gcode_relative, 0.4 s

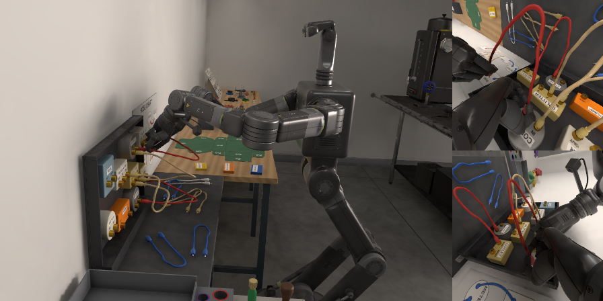R 585 114 1100, 72 0 -69, 0 100 0, 0, tips 17 37 106, 19 55 108, 7 45 62, -10 43 56, -22 42 51. L 617 256 1094, 72 34 -61, 1 87 50, 0, tips 21 -37 106, 19 -56 107, 7 -45 64, -10 -42 57, -22 -41 52. Base. Camera 316 1560 1513, 2 -96 -29, -100 -4 4

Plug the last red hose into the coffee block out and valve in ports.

T1 G91 G1 X1.3 Y0.2 Z-0.7
T2 G91 G1 X1.3 Y0.2 Z-0.8 A0.0 B0.0 C0.0 S7.5
T2 M100 (thumb) -1.9 16.4 6.6
T2 M100 (index) -2.3 -16.4 5.4
T2 M100 (middle) 0.0 0.7 3.6
T2 M100 (ring) 0.1 -0.3 3.4
T2 M100 (little) -0.7 0.8 4.7
